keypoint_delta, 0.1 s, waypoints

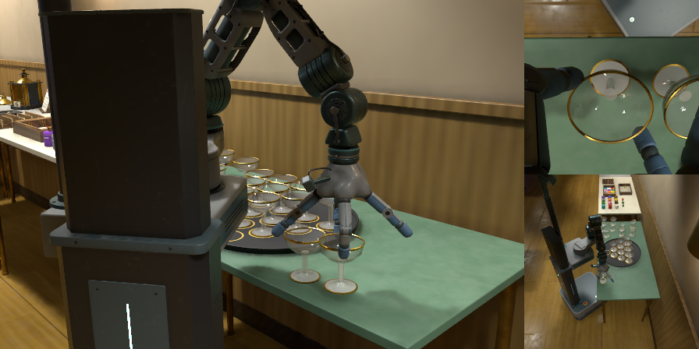R 149 406 1015, 0 100 0, 5 0 100, 81, tips 0 -52 157, 126 0 136, 0 48 158, -126 0 136. Base. Camera 1227, 0 26 97, 100 2 0

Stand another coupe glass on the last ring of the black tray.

R499477502502499513499499484t500505499i500500500m500493499r500500500 B500500500
